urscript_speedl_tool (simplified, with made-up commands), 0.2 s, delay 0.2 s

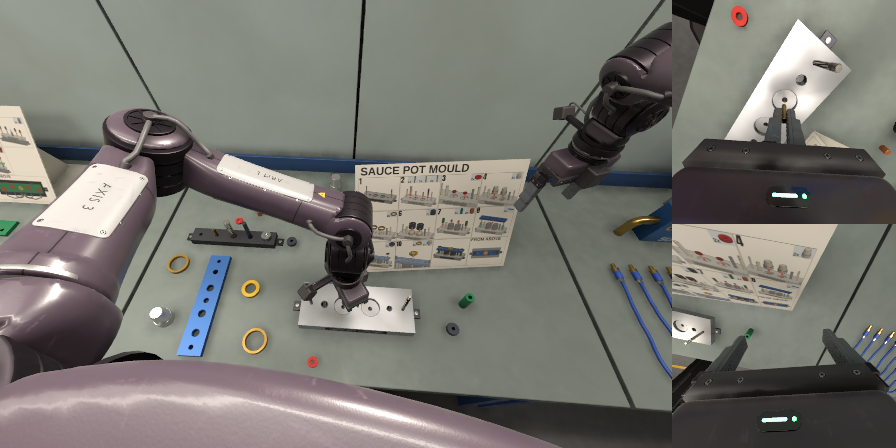R 437 447 385, 0 100 0, 96 0 28, 110. L 18 634 243, 0 100 0, -45 0 89, 7. Base. Camera 1580, 0 81 58, 100 0 0

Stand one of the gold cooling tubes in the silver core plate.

right: speedl(in_tool([0.000, 0.000, 0.000, 0.00, 0.00, 0.00]), a=5)
right: rq_move(0)
left: speedl(in_tool([-0.002, 0.002, 0.007, 0.00, 0.00, 0.00]), a=5)
left: rq_move(254)
set_base([0.000, 0.000, 0.00])
